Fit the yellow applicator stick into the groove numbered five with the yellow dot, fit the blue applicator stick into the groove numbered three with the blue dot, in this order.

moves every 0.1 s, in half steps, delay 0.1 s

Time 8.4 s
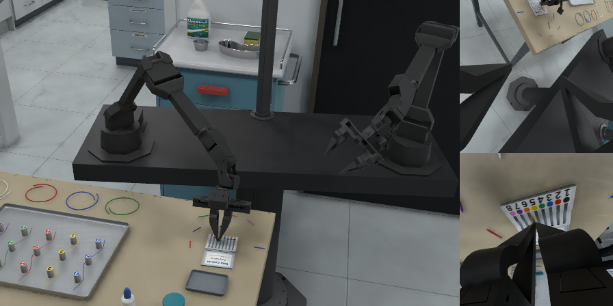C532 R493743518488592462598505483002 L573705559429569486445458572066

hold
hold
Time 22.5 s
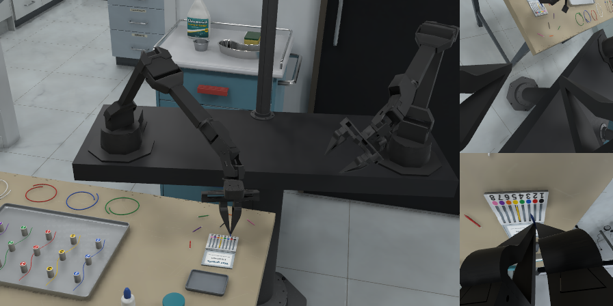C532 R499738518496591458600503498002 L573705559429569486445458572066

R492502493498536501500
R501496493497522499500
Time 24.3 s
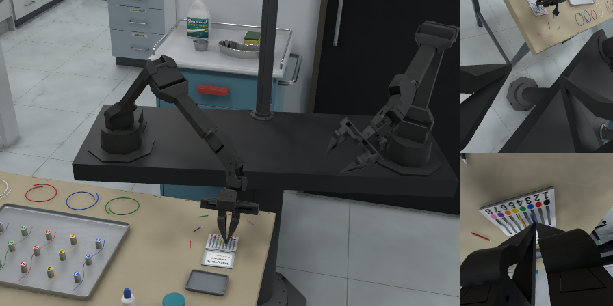C532 R498744516489590459598504482002 L573705559429569486445458572066

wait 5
R506486490
hold
R508490491
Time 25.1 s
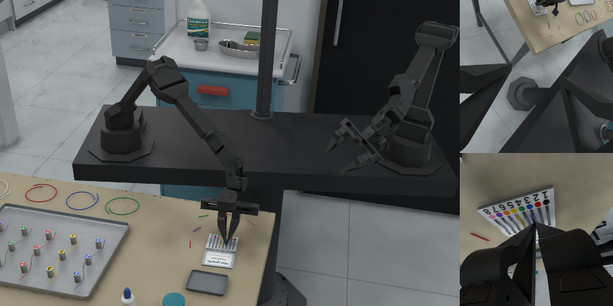C532 R498744516489590459598504482002 L573705559429569486445458572066

hold
R507490492
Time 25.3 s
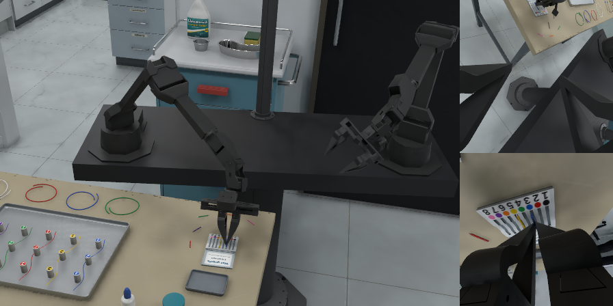C532 R498744516489590459598504482002 L573705559429569486445458572066

hold
hold
R505476493
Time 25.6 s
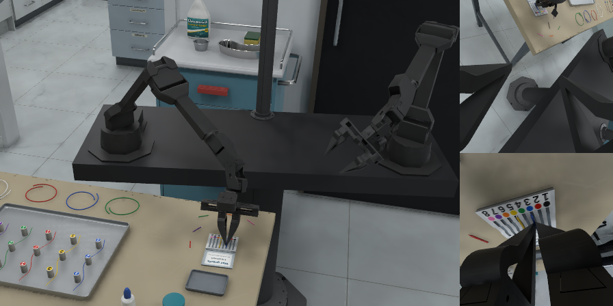C532 R498744516489590459598504482002 L573705559429569486445458572066

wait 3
R506476494496500498510
R506476494496500498507
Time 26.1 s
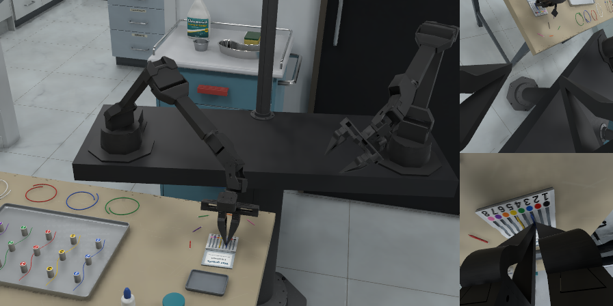C532 R498744516489590459598504482004 L573705559429569486445458572066

hold
hold
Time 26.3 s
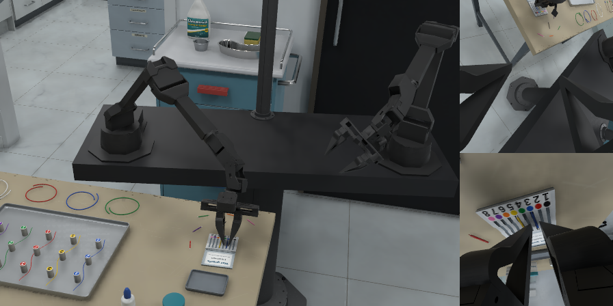C532 R498744516488590459598504482008 L573705559429569486445458572066

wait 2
R513456486491498492500
R515434482489498488500
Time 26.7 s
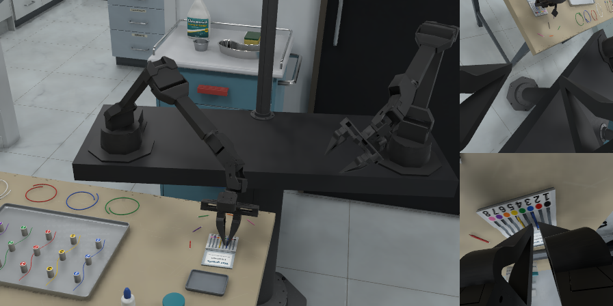C532 R498744516488590459598504482008 L573705559429569486445458572066

R515412482486498487500
R508392486
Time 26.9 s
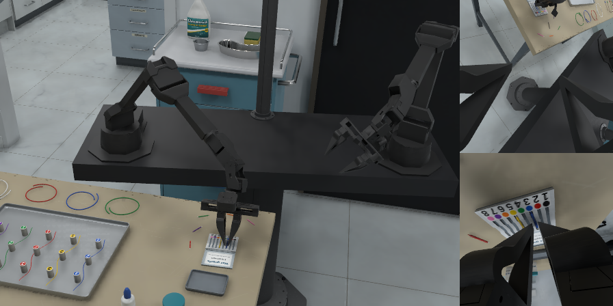C532 R499743515490590458598503482008 L573705559429569486445458572066

R497372499487500489500
R486362515487500489514
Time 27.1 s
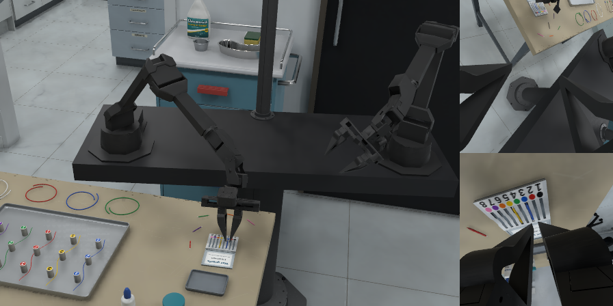C532 R499738515492589456598501483008 L573705559429569486445458572066

R473358534487500489500
R464366550487500489517
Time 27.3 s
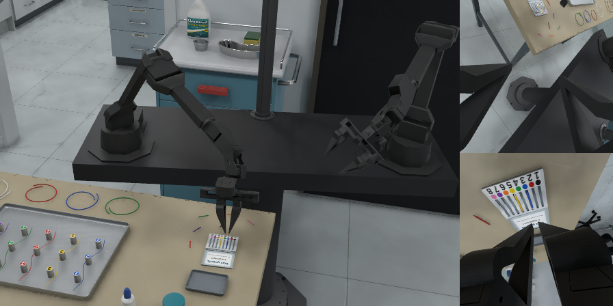C532 R497730516493589454598499482022 L573705559429569486445458572066

R460388560
R461408561491500492514
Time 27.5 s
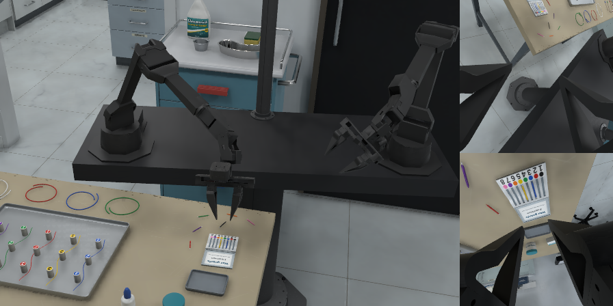C532 R494722520494588453598497482036 L573705559429569486445458572066

R467428551492498493500
R473442538492498493500
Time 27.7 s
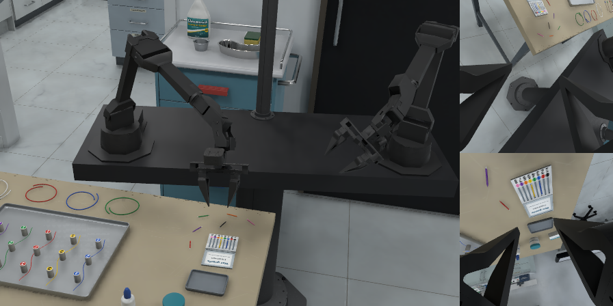C532 R490717525495587452598496482050 L573705559429569486445458572066

R485456522
R494464510
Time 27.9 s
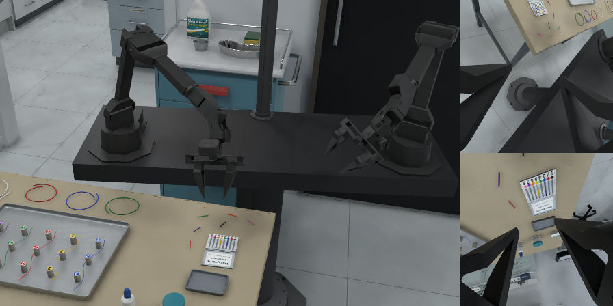C532 R488715528495587451598495482050 L573705559429569486445458572066

hold
hold
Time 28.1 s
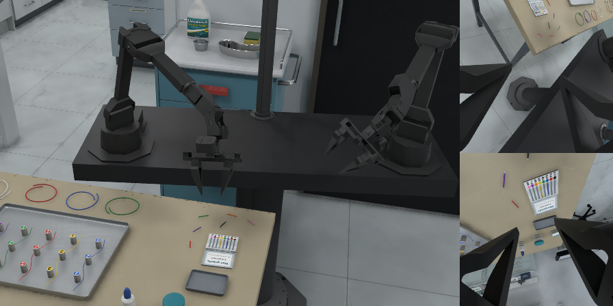C532 R487714529495587451598495482050 L573705559429569486445458572066

R504468500
hold
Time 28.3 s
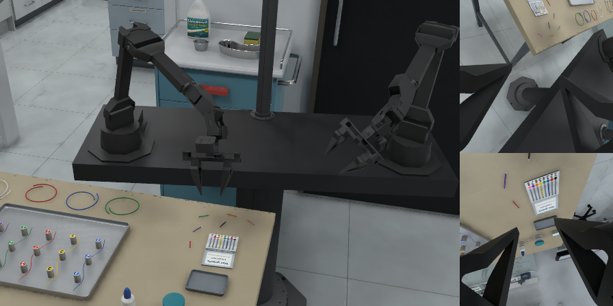C532 R487715529495587451598495482050 L573705559429569486445458572066

hold
hold
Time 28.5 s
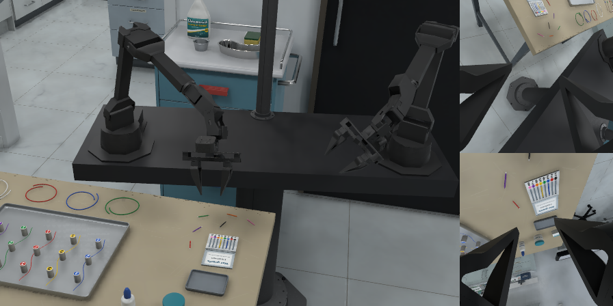C532 R487714529495587451598495482050 L573705559429569486445458572066

hold
hold
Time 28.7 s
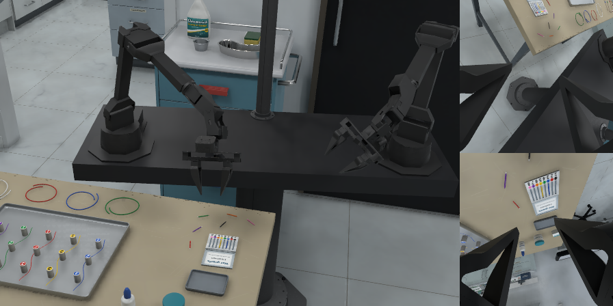C532 R487714529495587451598495482050 L573705559429569486445458572066

hold
hold
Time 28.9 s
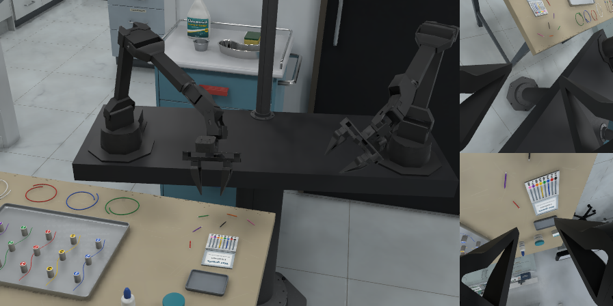C532 R487714529495587451598495482050 L573705559429569486445458572066

done
